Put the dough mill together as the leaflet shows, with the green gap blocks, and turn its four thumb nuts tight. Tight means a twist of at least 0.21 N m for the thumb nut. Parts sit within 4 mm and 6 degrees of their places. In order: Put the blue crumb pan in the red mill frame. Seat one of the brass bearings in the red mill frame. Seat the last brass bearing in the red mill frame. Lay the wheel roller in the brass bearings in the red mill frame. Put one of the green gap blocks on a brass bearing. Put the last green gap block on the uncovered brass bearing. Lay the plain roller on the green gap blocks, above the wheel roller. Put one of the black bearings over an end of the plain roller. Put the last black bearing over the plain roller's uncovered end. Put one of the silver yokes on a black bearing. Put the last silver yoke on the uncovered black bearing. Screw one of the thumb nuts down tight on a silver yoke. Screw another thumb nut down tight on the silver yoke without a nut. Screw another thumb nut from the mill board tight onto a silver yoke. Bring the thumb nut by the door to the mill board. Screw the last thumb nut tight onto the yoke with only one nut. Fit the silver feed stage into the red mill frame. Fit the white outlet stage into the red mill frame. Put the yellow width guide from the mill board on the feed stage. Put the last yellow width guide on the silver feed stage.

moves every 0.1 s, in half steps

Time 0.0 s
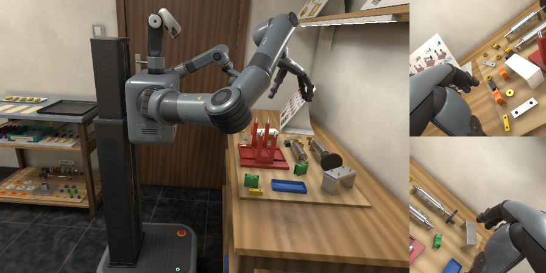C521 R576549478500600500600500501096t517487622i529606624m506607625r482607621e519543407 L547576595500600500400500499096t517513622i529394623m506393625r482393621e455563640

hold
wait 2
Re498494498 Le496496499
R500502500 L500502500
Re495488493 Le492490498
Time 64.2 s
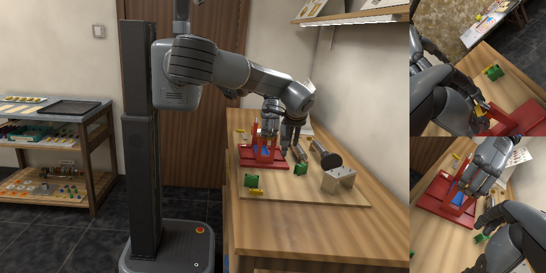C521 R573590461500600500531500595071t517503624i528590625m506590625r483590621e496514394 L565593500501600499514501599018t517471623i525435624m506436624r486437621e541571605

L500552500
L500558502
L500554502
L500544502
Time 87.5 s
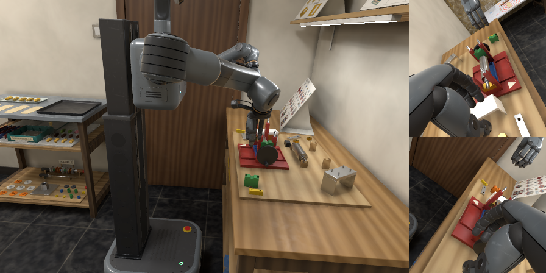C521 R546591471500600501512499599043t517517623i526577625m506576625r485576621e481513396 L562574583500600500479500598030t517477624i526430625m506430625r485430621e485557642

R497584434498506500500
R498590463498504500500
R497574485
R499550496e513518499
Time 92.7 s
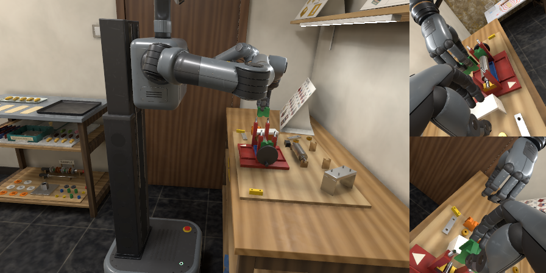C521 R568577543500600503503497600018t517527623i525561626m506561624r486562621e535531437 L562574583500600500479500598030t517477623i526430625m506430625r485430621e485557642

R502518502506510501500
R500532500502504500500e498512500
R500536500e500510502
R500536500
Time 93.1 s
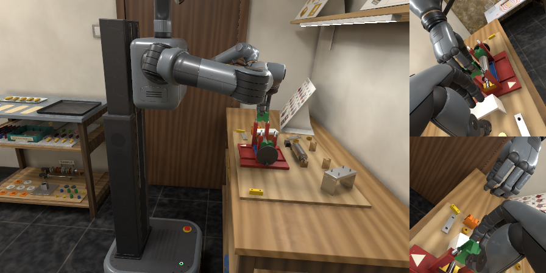C521 R569584543500600504506496600018t517527623i525561626m506561624r486562621e534533435 L562574583500600500479500598030t517477624i526430625m506430625r485430621e485557642

R500538500
R500544500
R500554500
R500560500
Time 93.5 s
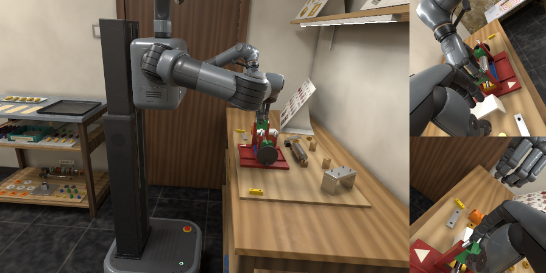C521 R568594544500600505506495600018t517527623i525561626m506561624r486562621e534538436 L562574583500600500479500598030t517477623i526430625m506430625r485430621e485557642

R500552500
R500536500
R500518498
hold
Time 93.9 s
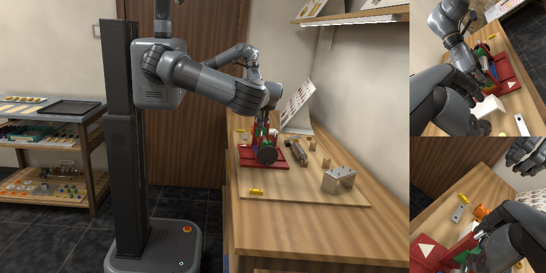C521 R568601544500600505506495600018t517527623i525561626m506561624r486562621e533542437 L562574583500600500479500598030t517477623i526430625m506430625r485430621e485557642

hold
Rt502512497i499491497m500499500
R500498500t501504499i500497499r500499500
R500496500t500499500i500501500m500501500r500501500
R500492500t500499500i500501500m500501500r500502500
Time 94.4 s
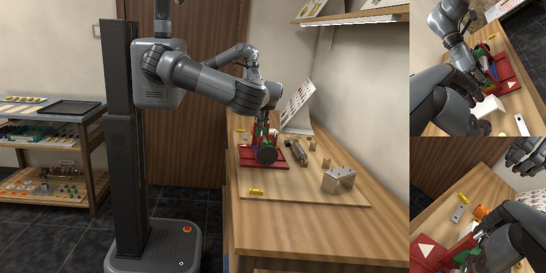C521 R568600544500600505506495600020t517525624i525563626m506562625r486563621e533542437 L562574583500600500479500598030t517477623i526430625m506430625r485430621e485557642

R500482500t500499500i500502500m500502500r500502500
R500466500t500498500i500502500m500503500r500503500
R502444498500504500500t500495500i501506500m500507500r499506500e504468493
R509430496500510500500t500490500i501513499m500511500r499511500
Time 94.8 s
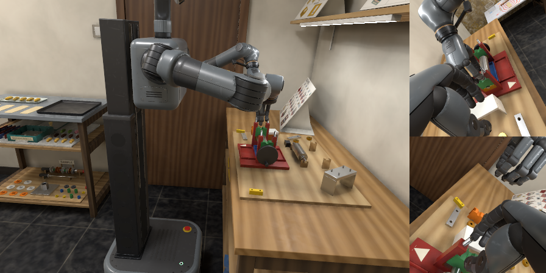C521 R569591543500600505508495600028t517522624i525567626m506567625r486568621e533538436 L562574583500600500479500598030t517477623i526430625m506430625r485430621e485557642

R520442492500522500500t500486500i502516499m500515500r499511500
R530468486500532502500t500486500i502516499m500516500r499513501
R543498483500544502500t500491500r499511500
R552518479498552500500t500497500
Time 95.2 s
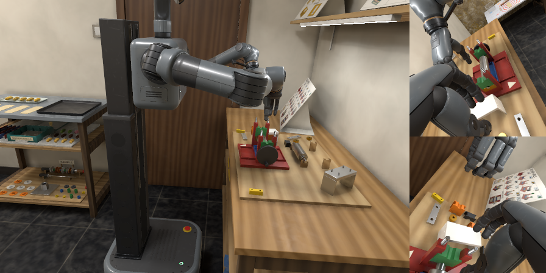C521 R577586540501600504534496594060t517508624i527584625m506584625r484583621e533535434 L562574583500600500479500598030t517477623i526430625m506430625r485430621e485557642

R554530477498556500500i500501500
R554532477498558500500
R554532477500558500500
R554534477500558502500
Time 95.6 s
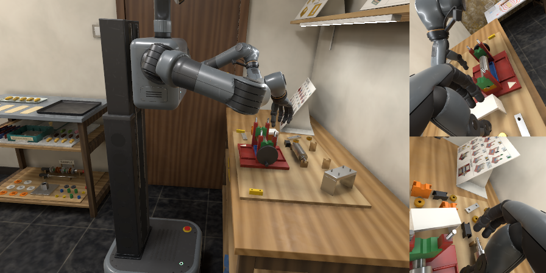C521 R588593535501600503570497571060t517508624i527585625m506585625r484585621e532540435 L562574583500600500479500598030t517477624i526430625m506430625r485430621e485557642

R556534478498558502500
R556532478498558500500e506524528
R556532478498556500500e507522532
R556532478498556500500e508522539
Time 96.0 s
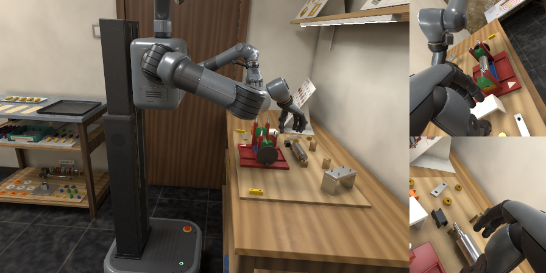C521 R601599530501600501593499536060t517508624i527585625m506585625r484585621e533546440 L562574583500600500479500598030t517477623i526430625m506430625r485430621e485557642

R552532479500556502500e509522543
R550530479500554502500e508520545
R543530483498544500500e507516543
R531530489498534500500
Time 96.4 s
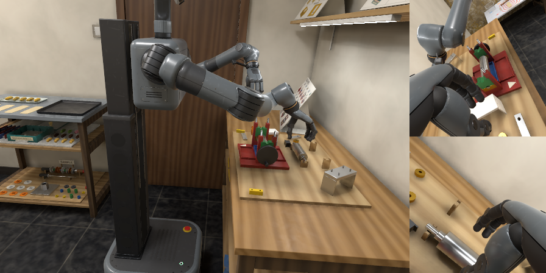C521 R611606526500600500600500501060t517508624i527585625m506585625r484585621e535550449 L562574583500600500479500598030t517477623i526430625m506430625r485430621e485557642

R518532492500520500500
R507532495500508500500
R500522498
hold
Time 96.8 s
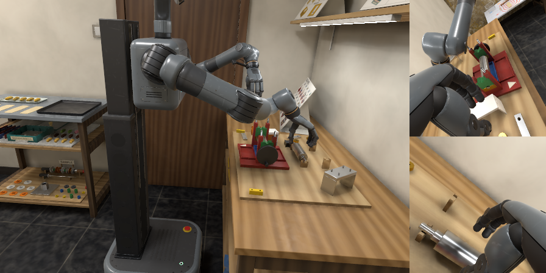C521 R612611525500600500600500495060t517508624i527585625m506585625r484585621e535552453 L562574583500600500479500598030t517477624i526430625m506430625r485430621e485557642

hold
hold
R502518500t500505500i500495500m500495500r500495500
R502536500
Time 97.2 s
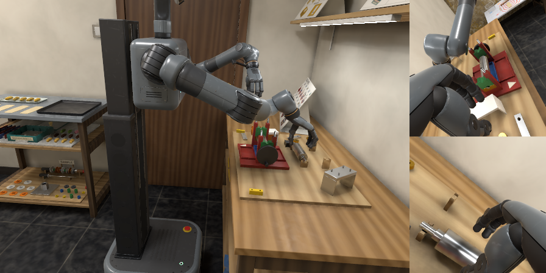C521 R612613526500600500600500495056t517510624i527582625m506583625r484583621e535553453 L562574583500600500479500598030t517477623i526430625m506430625r485430621e485557642

R502544502t500505500i500495500m500495500r500495500
R502540502t500504500i500495500m500495500r500495500
R500532500t500504500i500495500m500495500r500495500
R498520500i500495500m500495500r500495500
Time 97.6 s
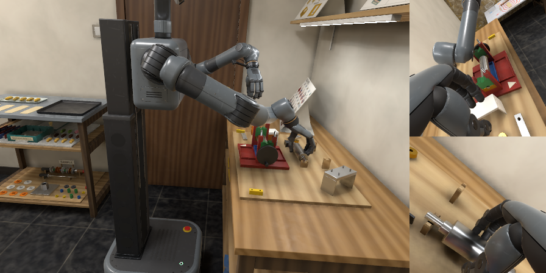C521 R612621526500600500600500495044t517516624i526576625m506576625r485577621e533557456 L562574583500600500479500598030t517477623i526430625m506430625r485430621e485557642

R500508500t500504500i500495500m500495500r500495500
Rt500504500i500495500m500495500r500495500
Rt500504500i500501500m500495500r500495500
Rt500505500m500501500r500501500
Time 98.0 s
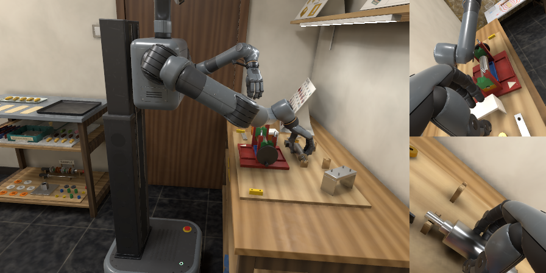C521 R613622526500600500600500495038t517519624i526574625m506572625r485572621e533557456 L562574583500600500479500598030t517477624i526430625m506430625r485430621e485557642

Rt500506499i500496499m500498499r500499500
Rt501517496i499488498m500494498r500497499
Rt503528492i499482496m500490497r500495499
Rt503531490i499482496m500489497r500495499
Rt503531490i499482495m500489497
